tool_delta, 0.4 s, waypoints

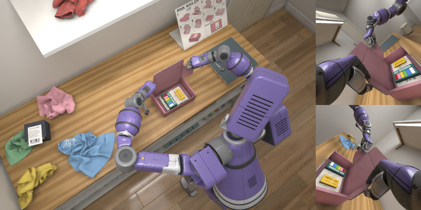R 210 1193 759, -39 91 16, -90 -34 -25, 6, tips 13 31 123, 16 59 124, 6 43 68, -10 40 60. L -20 1195 613, 2 91 42, -62 34 -71, 5, tips 12 -32 123, 16 -61 124, 6 -43 69, -10 -40 60. Base. Camera 2212, 2 92 40, 100 -2 0

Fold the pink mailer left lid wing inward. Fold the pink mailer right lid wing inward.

R510506500499498525505t502498501i498507502m500500507r500500506 L510494500500497475497t503498500i500501500m500499497r500499498 B500500500
